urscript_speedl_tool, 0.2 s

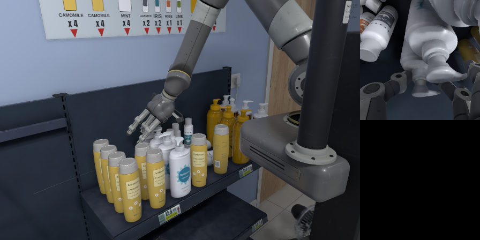R -137 394 1003, -47 85 26, -55 -5 -83, 27, tips 0 -26 175, 30 94 176, 0 25 178, -30 95 176. Base. Camera 601, -1 33 94, 100 3 0

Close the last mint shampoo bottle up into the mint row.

speedl(in_tool([0.004, -0.004, 0.007, 0.00, 0.00, 0.00]), a=5)
rq_move(218)
set_thumb([0.000, -0.105, 0.040])
set_index([0.000, 0.000, 0.000])
set_middle([0.000, 0.171, 0.075])
set_ring([0.000, 0.000, 0.000])
set_base([0.000, 0.000, 0.00])
